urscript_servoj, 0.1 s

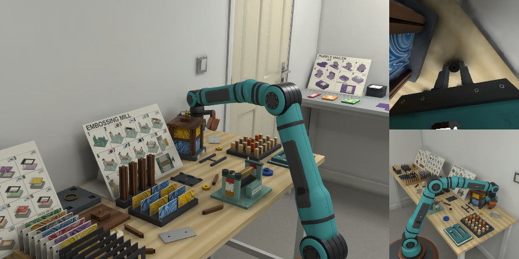R joints 29 22 85 0 73 107, 766 -385 16, 0 0 -100, 70 -71 0, 24. Base. Camera -57 1508 756, 38 -87 -31, -91 -41 2
servoj([0.5007, 0.3775, 1.4793, 0.0030, 1.2801, 1.8649])
rq_move(199)
set_base([0.000, 0.000, 0.0000])

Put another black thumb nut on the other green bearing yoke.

servoj([0.5007, 0.3732, 1.4614, 0.0030, 1.3022, 1.8650])
rq_move(255)
set_base([0.000, 0.000, 0.0001])
